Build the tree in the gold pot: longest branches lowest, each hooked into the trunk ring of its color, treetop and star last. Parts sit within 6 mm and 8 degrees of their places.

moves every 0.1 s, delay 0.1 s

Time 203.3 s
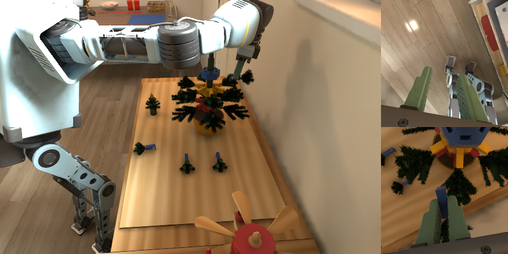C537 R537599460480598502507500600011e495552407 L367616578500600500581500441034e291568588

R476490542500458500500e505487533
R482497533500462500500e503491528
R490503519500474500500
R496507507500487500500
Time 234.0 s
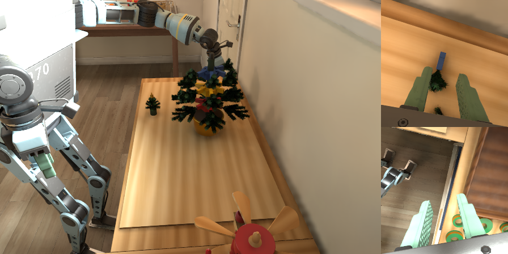C537 R421603346500600500548500412034e358556302 L548649543542590506513500401034e453577552

L506520499500501499500
L502508498
hold
hold
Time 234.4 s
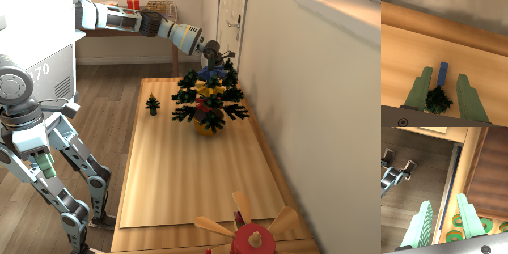C537 R421603346500600500548500412034e358556302 L550657543544590505510500401034e455581548

hold
hold
L500508500
L500516500
L500523501
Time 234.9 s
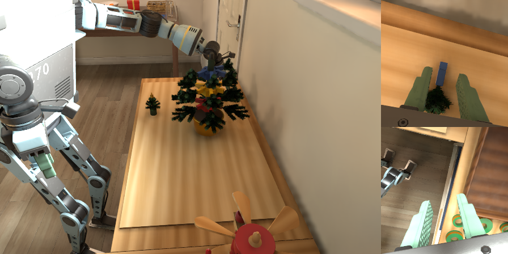C537 R421603346500600500548500412034e358556302 L551658543544590505511500401034e455582547

L501524500
L500519500
L500510500500500500466
L500503501
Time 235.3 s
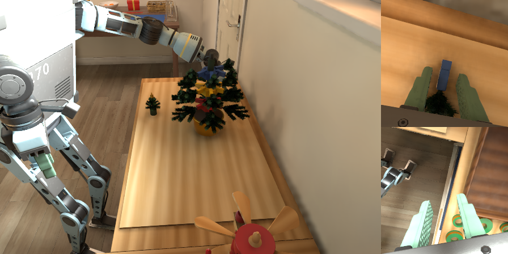C537 R421603346500600500548500412034e358556302 L551668543544590505511500401034e456588541

hold
hold
hold
hold
